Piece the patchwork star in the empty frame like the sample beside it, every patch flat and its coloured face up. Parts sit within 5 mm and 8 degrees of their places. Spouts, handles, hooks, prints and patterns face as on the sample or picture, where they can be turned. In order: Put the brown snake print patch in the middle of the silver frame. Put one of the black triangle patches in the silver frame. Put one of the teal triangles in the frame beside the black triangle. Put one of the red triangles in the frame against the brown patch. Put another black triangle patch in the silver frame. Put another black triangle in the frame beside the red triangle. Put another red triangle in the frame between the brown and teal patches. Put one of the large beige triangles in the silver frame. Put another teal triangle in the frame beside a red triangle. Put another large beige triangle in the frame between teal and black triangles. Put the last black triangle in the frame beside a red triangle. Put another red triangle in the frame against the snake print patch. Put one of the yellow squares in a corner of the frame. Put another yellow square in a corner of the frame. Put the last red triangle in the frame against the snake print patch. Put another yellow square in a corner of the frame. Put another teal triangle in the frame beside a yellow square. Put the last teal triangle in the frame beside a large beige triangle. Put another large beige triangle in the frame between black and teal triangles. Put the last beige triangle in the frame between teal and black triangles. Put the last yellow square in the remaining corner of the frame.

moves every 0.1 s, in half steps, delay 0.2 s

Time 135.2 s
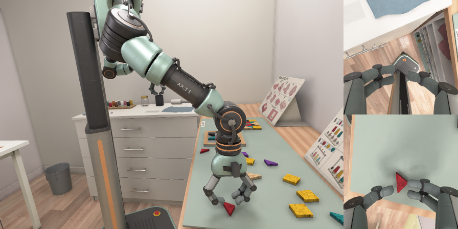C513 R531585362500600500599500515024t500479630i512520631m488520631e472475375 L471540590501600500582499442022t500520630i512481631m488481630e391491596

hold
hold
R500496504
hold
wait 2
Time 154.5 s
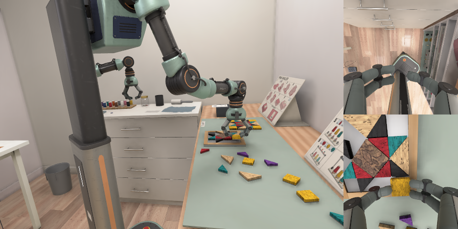C513 R570583472500600500598500481032t500475630i512524630m488524630e508507424 L433540560501600500597499477022t500520630i512481631m488481630e358491535

hold
hold
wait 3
R498498496
hold
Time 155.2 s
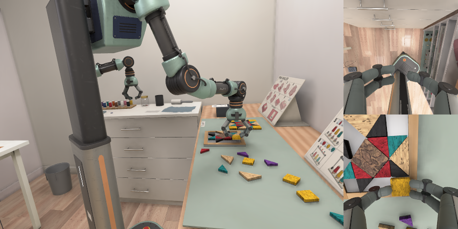C513 R570583472500600500598500481032t500475630i512524630m488524630e509507424 L433540560501600500597499477022t500520630i512481631m488481630e358491535

hold
R500498498
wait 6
R498500498
R498504498
R498508498
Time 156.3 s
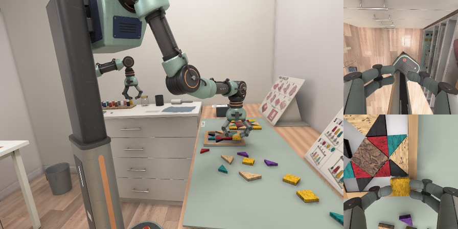C513 R570583471500600500598500481032t500475630i512524630m488524630e509507424 L433540560501600500597499477022t500520630i512481631m488481630e358491535

R498508498
R500506500
R500504502
R500506500
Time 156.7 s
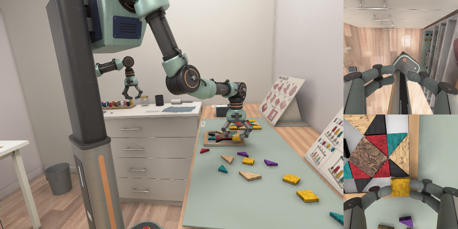C513 R570584471500600500598500481032t500475630i512524630m488524630e509507424 L433540560501600500597499477022t500520630i512481631m488481630e358491535

R500508498
R500506498
Rm500497499
Rt500502500i500499500m500499500
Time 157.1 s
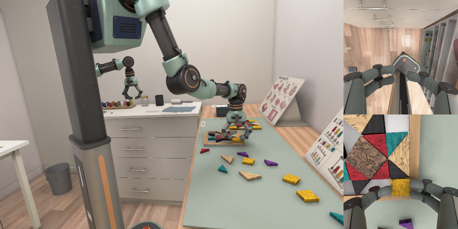C513 R570586472500600500598500481032t500475630i512524630m488524630e509507425 L433540560501600500597499477022t500520630i512481631m488481630e358491535

Rt500499500i500501500m500501500
R498496498t500497500i500502500m500502500
Rt500496500i500504500m500504500
hold
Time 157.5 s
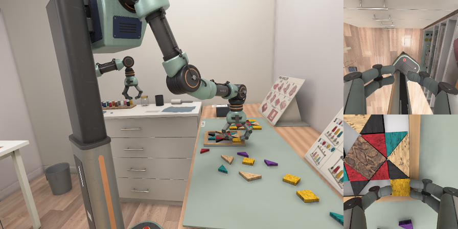C513 R570587472500600500598500481032t500475630i512524631m488524631e509507425 L433540560501600500597499477022t500520630i512481631m488481630e358491535

hold
R500488500500500502500
R501478494500502502500
R507476473500506500500
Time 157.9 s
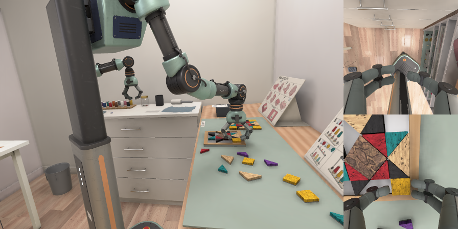C513 R570586472500600500598500481039t500471630i512527631m488527631e509507425 L433540560501600500597499477022t500520630i512481631m488481630e358491535

R509486445500512500500
R516492419500520500500
R520496401500524500500
R522498392500524500500
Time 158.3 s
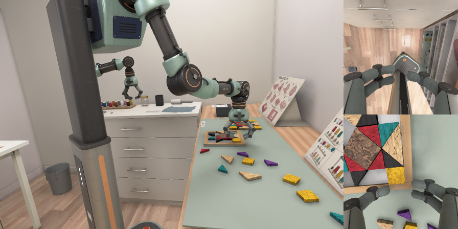C513 R572582464500600500597500475040t500471630i512528631m488528631e510507419 L433540560501600500597499477022t500520630i512481631m488481630e358491535

R522500392500524500500
R522500394500526500500
R520498391500526500500
R520498391500526500500
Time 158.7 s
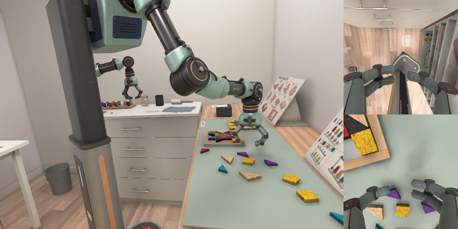C513 R577582442500600500591500458040t500471630i512528631m488528631e513504402 L433540560501600500597499477022t500520630i512481631m488481630e358491535

R522498394500524500500
R522498394500524500500
R522498392500524500500
R520498391500526500500
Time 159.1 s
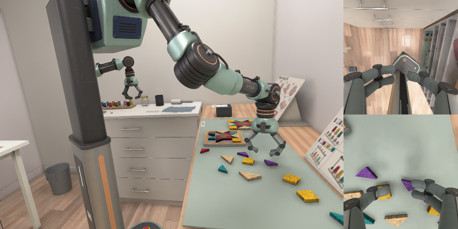C513 R582582420499600500582500442040t500471630i512528631m488528631e516496386 L433540560501600500597499477022t500520630i512481631m488481630e358491535

R520500397500524500500
R517508405500522500500
R515514425500518498500
R508512455498512498500
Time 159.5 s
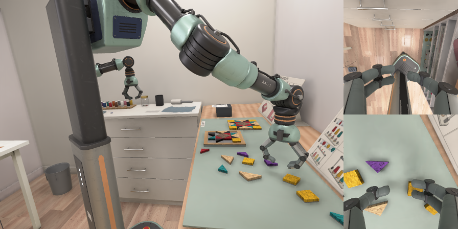C513 R586583400499600500571501430040t500471630i512528631m488528631e520487376 L433540560501600500597499477022t500520630i512481631m488481630e358491535

R504504478498506500500
R499500494500502500500
hold
hold
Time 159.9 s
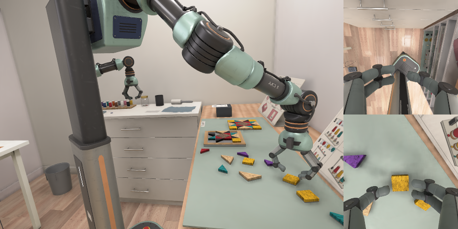C513 R588585389499600500564500423040t500471630i512528631m488528631e522485375 L433540560501600500597499477022t500520630i512481631m488481630e358491535

hold
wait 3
R498498502
hold
hold
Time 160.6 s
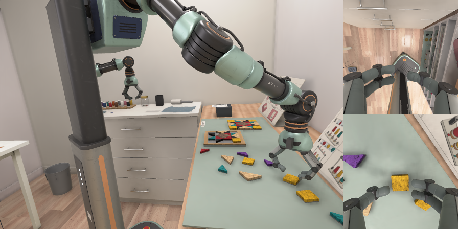C513 R588585389500600500564501423040t500471630i512528631m488528631e522485375 L433540560501600500597499477022t500520630i512481631m488481630e358491535

hold
R498508500
R498518502
R498522502
R498518500t500507500i500496500m500496500
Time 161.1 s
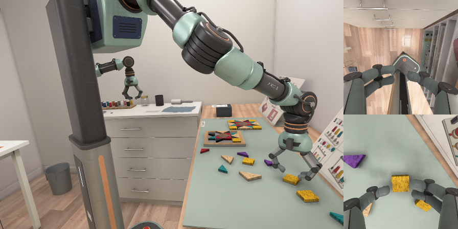C513 R588586389500600500564501423040t500471630i512528631m488528631e522486375 L433540560501600500597499477022t500520630i512481631m488481630e358491535

Ri500495500m500495500
Ri500495500m500495500
Rt500499499i500499499m500499499
Rt500501498i500498499m500498499
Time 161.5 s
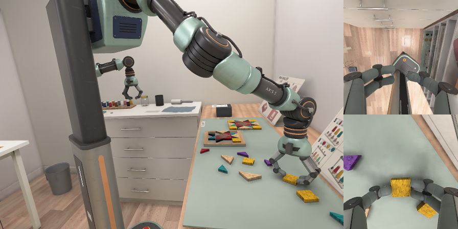C513 R588589390500600500564501423033t500475630i512525631m488525631e522488379 L433540560501600500597499477022t500520630i512481631m488481630e358491535

Rt500502498
Rt500503499i500498500m500498500
R498498500
R498496500
R498492500500502498500t500503499i500497499m500497499
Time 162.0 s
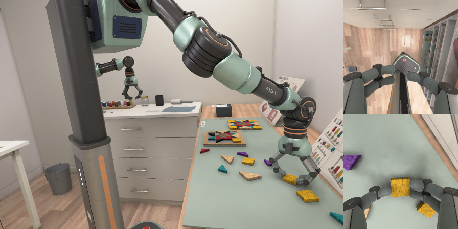C513 R588589390500600500564500423032t500475629i512524630m488524630e522488379 L433540560501600500597499477022t500520630i512481631m488481630e358491535

R498488500500504498500t500504499
R498482500500508500500
R497474508500514500500t500505498i500496499m500496499
R496472516500518500500
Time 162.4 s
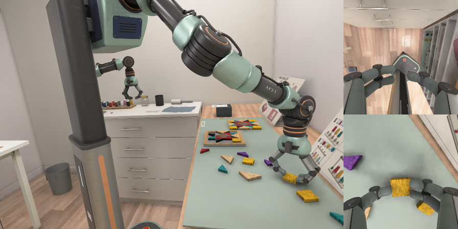C513 R588588390500600500562500422032t500475630i512524631m488524631e522487377 L433540560501600500597499477022t500520630i512481631m488481630e358491535

R495474532500518500500
R493476550500520500500t500506497i500495498m500495498
R491482571500520500500
R490490587500520500500
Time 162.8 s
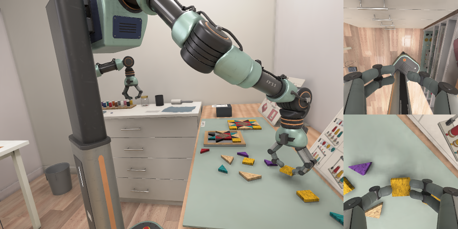C513 R588583394500600500552500415032t500475630i512524631m488524631e521485374 L433540560501600500597499477022t500520630i512481631m488481630e358491535

R486496601500520500500
R486498605500518500500
R488498605500518500500
R488498603500520500500
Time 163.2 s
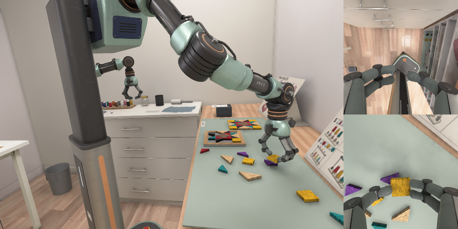C513 R585581413500600500539500408032t500475630i512524631m488524631e520491380 L433540560501600500597499477022t500520630i512481631m488481630e358491535

R486498605500520500500
R486498605500520500500
R486498603500518500500
R486498603500518500500
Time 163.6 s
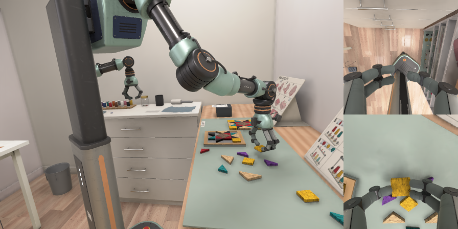C513 R583581436500600500526500403032t500475630i512524631m488524631e518499395 L433540560501600500597499477022t500520630i512481631m488481630e358491535

R486498605500520500500
R486498605500520500500
R486498607500520498500
R486498605500520498500
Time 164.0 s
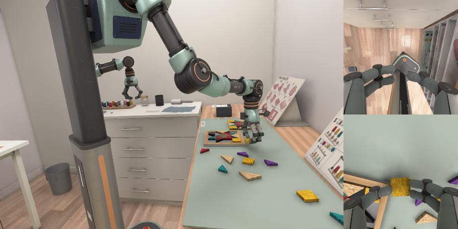C513 R580581458500600500512500401032t500475630i512524631m488524631e516504412 L433540560501600500597499477022t500520630i512481631m488481630e358491535

R488498603500520500500
R488498603502518500500
R488500599502518500500
R487500589500520500500
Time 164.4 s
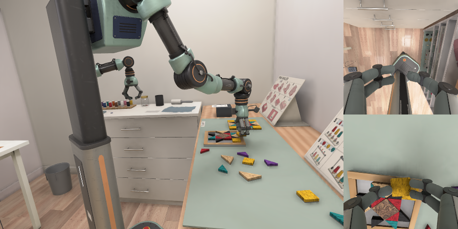C513 R578581480500600499498499400032t500475630i512524631m488524631e516504431 L433540560501600500597499477022t500520630i512481631m488481630e358491535

R491500571500518500500
R493504552500514498500
R495504530500510498500
R497502514
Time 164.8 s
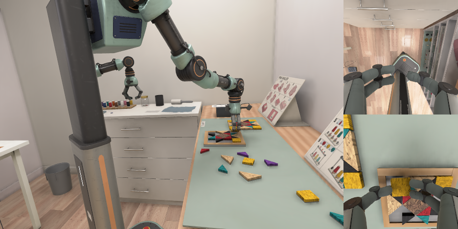C513 R576582497500600499485499401032t500475630i512524631m488524631e518498447 L433540560501600500597499477022t500520630i512481631m488481630e358491535

R500500504
hold
R498500498
hold
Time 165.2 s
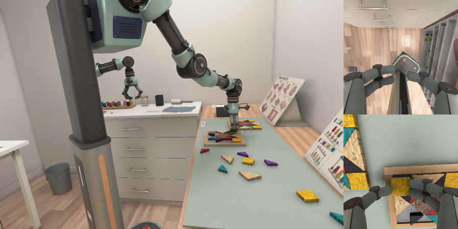C513 R576583501500600499481499402032t500475630i512524631m488524631e520496452 L433540560501600500597499477022t500520630i512481631m488481630e358490535

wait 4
R500498496
hold
hold
hold
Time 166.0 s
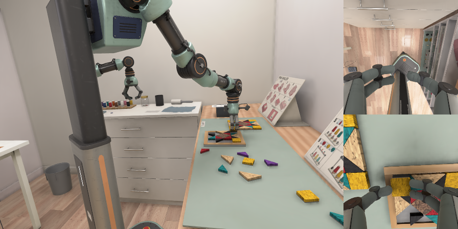C513 R576583501500600499482499402032t500475630i512524631m488524631e520496452 L433540560501600500597499477022t500520630i512481631m488481630e358490535

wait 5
R500500496502502502500
R502502496
R502506498
R500508498
R498508496
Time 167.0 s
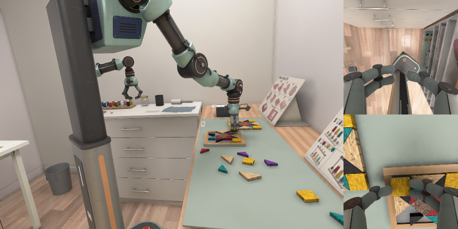C513 R576583500499600500481500402032t500475630i512524631m488524631e520495451 L433540560501600500597499477022t500520630i512481631m488481630e358490535

R498506496
R498504496t500505498
Rt500504498i500496498m500496498
Rt500501500i500499500m500499500
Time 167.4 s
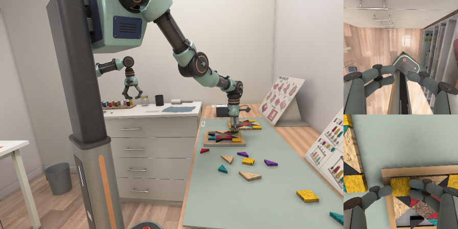C513 R576585500499600500481500402032t500475630i512524631m488524631e521495452 L433540560501600500597499477022t500520630i512481631m488481630e358490535

R498496498t500499500i500501500m500501500
Rt500498500i500503500m500503500
Rt500496500i500504500m500504500
hold
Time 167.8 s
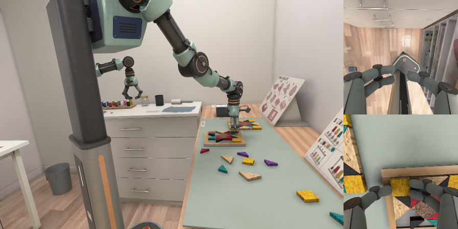C513 R576585500499600500481500402032t500475630i512524631m488524631e521495452 L433540560501600500597499477022t500520630i512481631m488481630e358490535

hold
R500490498
R496482496500500498500t500505500i500495500m500495500
R482482482500494498500t500505499i500498499m500498499
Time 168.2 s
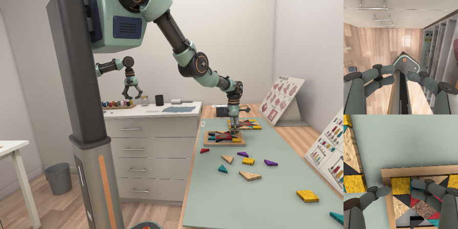C513 R576585500499600500481500402039t500471630i512528631m488528631e521495452 L433540560501600500597499477022t500520630i512481631m488481630e358490535

R461488464500486500500t500506498i500497499m500497499
R443494446500478500500t500499500i500499500m500499500
R434496437500474500500t500500499i500498500m500498500
R428498431500470500500t500502499i500497499m500497499
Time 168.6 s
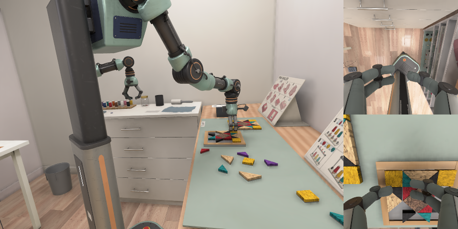C513 R571582496500600500487500401031t500477629i512525630m488525630e515500446 L433540560501600500597499477022t500520630i512481631m488481630e358490535

R426498431500470500500t500499500i500499500m500499500
R428500431500470500500t500501500i500498500m500498500
R426500431500470502500t500499501i500500501m500500501
R428500431500472502500t500502500i500498500m500498500
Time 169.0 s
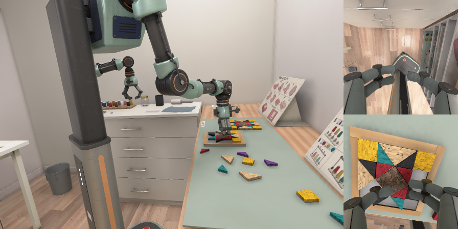C513 R558582484501600500505500400029t500477628i512523630m488523630e499509432 L433540560501600500597499477022t500520630i512481631m488481630e358491535

R428500433500472500500t500500501i500500501m500500501
R426500433500470500500
R428500435500472502500i500501500m500501500
R437508442500476502500
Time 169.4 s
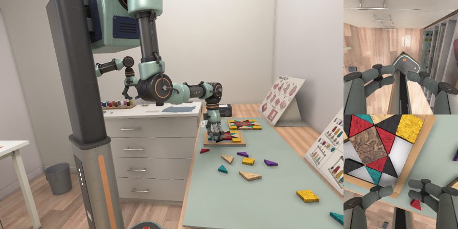C513 R543582469500600500526500404028t500477629i512522630m488522630e484511417 L433540560501600500597499477022t500520630i512481631m488481630e358491535

R448516451500478500500
R469514469500486500500
R485506485500494500500
R496502496
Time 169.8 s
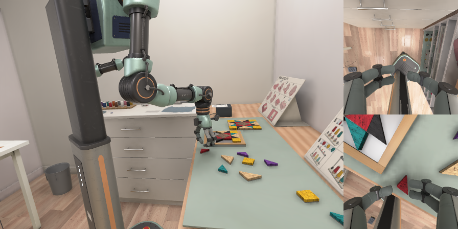C513 R530584457500600500544500410029t500476630i512522630m488522631e472509405 L433540560501600500597499477022t500520630i512481631m488481630e358491535

hold
hold
hold
R500508498
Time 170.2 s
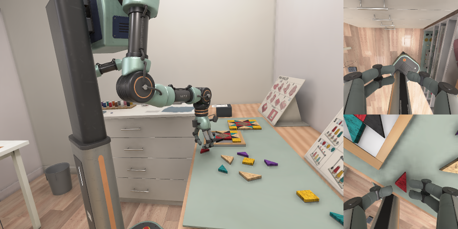C513 R528585456500600500546500411029t500476630i512522630m488522630e470508404 L433540560501600500597499477022t500520630i512481631m488481630e358491535

R500518498
R502522500
R500518500t500505500i500496500m500496500
R500510498i500495500m500495500
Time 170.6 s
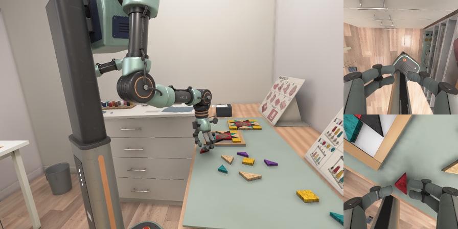C513 R528588456500600500546500411029t500476630i512522630m488522630e471508404 L433540560501600500597499477022t500520630i512481631m488481630e358491535

R500502498t500505500i500495500m500495500
R500498498t500503500i500495500m500495500
Rt500499499i500499500m500499500
Rt500501498i500499499m500499499
